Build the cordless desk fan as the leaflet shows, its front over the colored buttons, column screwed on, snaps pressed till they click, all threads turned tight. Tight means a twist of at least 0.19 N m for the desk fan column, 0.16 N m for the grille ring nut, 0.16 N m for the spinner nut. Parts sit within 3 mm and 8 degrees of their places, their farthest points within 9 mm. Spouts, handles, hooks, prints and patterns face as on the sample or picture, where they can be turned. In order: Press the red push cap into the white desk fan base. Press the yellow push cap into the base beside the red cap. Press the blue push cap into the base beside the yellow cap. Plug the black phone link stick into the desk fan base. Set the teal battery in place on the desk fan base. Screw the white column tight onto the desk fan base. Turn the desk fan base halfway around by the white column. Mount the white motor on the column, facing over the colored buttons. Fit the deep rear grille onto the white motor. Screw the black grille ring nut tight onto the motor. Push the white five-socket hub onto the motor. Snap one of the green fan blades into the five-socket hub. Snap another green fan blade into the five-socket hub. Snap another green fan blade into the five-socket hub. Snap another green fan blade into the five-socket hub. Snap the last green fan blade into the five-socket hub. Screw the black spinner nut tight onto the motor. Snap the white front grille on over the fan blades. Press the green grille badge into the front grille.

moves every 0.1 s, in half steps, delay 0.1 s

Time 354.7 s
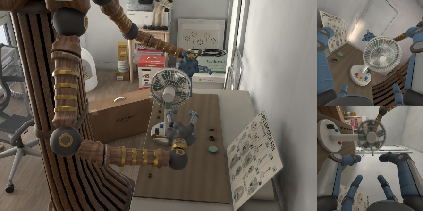C531 R523700567513502599571430492079t500451678i550500679m500549679r450500679e412670489 L537700680486499401482402504195t500629666i629500666m500371666r371500666e449662763

hold
hold
hold
hold
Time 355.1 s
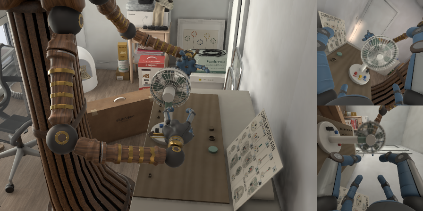C531 R522700568513502599571430492079t500451678i550500679m500549679r450500679e413670490 L536701682486499401482402504195t500629666i629500666m500371666r371500666e450663762

hold
hold
hold
hold
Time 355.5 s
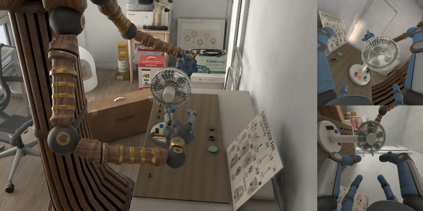C531 R522700568513502599570429492079t500451678i550500679m500549679r450500679e413670490 L536700681486499401481402504195t500629666i629500666m500371666r371500666e449662762

Lt500497502i498500502m500503502r502500502
Lt500492506i492500506m500508506r508500506
Lt500486510i486500510m500515510r514500510
Lt500483511i483500511m500516511r516500511
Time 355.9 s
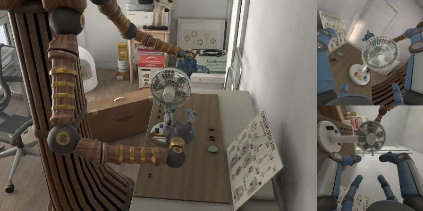C531 R523700568513502599571430492079t500451678i550500679m500549679r450500679e413670490 L536701681486499401482402504195t500622672i622500671m500378671r378500671e450662762

Lt500488507m500513508r513500508
hold
hold
hold
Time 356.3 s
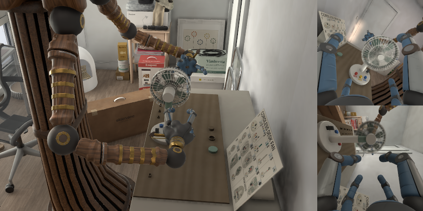C531 R522700568513502599570429492079t500451678i550500679m500549679r450500679e413670490 L536700681486499401482402504195t500609679i610500679m500390679r390500679e450662762

L506502492502500499500t500498500i497500500m500503500r503500500
L515504481506500498500t500493500i492500500m500508500r508500500
L533510462515500496500t500489500i488500500m500512500r511500500
L550516442526500490500t500489500i489500500m500511500r511500500
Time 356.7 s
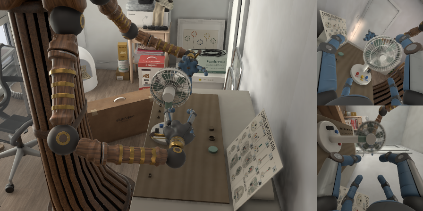C531 R522700568513502599570429492079t500451678i550500679m500549679r450500679e413670490 L540702677486504401480402498185t500602679i602500679m500398679r398500679e454662762

L565524419539502485500t500492500i489500500m500511500r511500500e581460500
L572530403552504479500t500494500i489500500m500511500r511500500e600442501
L567532392560506477500t500495500i489500500m500511500r511500500e611428496
L557534386561506474500t500494500i489500500m500511500r511500500e620418485
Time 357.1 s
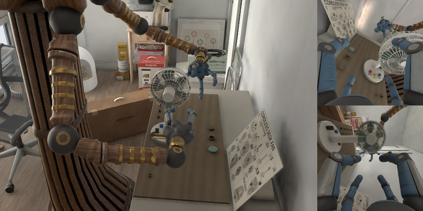C531 R523700568513502599571430492079t500451678i550500679m500549679r450500679e413670490 L555710658484540410467412466161t500593679i588500679m500412679r411500679e474651761

L544534384561508474500t500493500i489500500m500511500r511500500e628412468
L532532385559510475500t500492500i489500500m500511500r511500500e621434441
L524532387556512476500t500491500i489500500m500512500r511500500e605468414
L519534389552512479500t500491500i489500500m500512500r511500500e590494393
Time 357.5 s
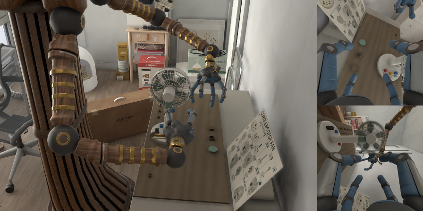C531 R523700568513502599570429492079t500451678i550500679m500549679r450500679e413670490 L564719634488576437449440438139t500583679i575500679m500425679r424500679e500638749

L516534394548510480500t500491500i488500500m500512500r511500500e580510378
L512534401545510481500t500491500i488500500m500512500r512500500e564518372
L506536409541510484500t500491500i488500500m500512500r512500500e549526366
L503540414538510487500t500489500i488500500m500512500r512500500e538530361
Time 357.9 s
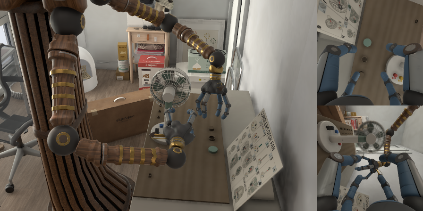C531 R522700568513502599570429492079t500451678i550500679m500549679r450500679e413670489 L567728613493594466438469428113t500572679i562500679m500439679r438500679e514641722

L501546423536510488500t500488500i487500500m500512500r513500500e529522361
L499550430535510490500t500488500i487500500m500513500r513500500e519520360
L497556437533510491500t500488500i487500500m500513500r513500500e513516361
L495572452527510492500t500488500i494500500m500506500r506500500e503512379
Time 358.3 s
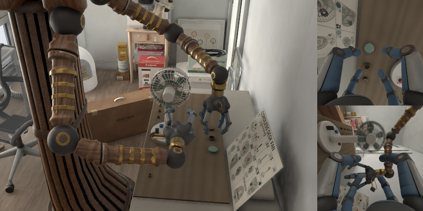C531 R522700568513502599570429492079t500451678i550500679m500549679r450500679e413670490 L567739598497600491431492428084t500557679i547500679m500454679r453500679e518645692

L498578469519508493500t500487500i494500500m500506500r506500500e496510399
L499558488509504495500t500488500
L496532501t500494498i487500496m500513496r513500496
L497512505t500498500i499500500m500501500r502500500
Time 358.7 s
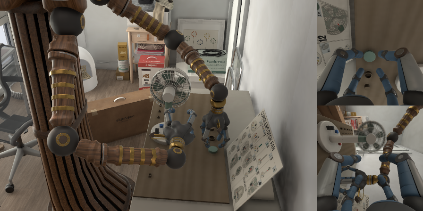C531 R522700568513502599570429492079t500451678i550500679m500549679r450500679e413670490 L567752593499600500428500431062t500543679i540500679m500461679r460500679e517647679

Lt500498500i501500500r499500500
hold
hold
L499498502m500499500
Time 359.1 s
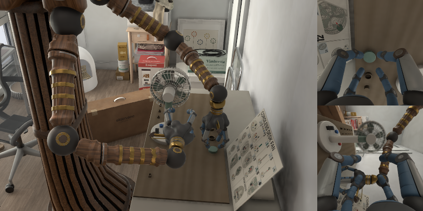C531 R522700568513502599570429492079t500451678i550500679m500549679r450500679e413670490 L567752593500600500428500431061t500541679i540500679m500460679r459500679e517648679

hold
L499498504
L500496506
hold
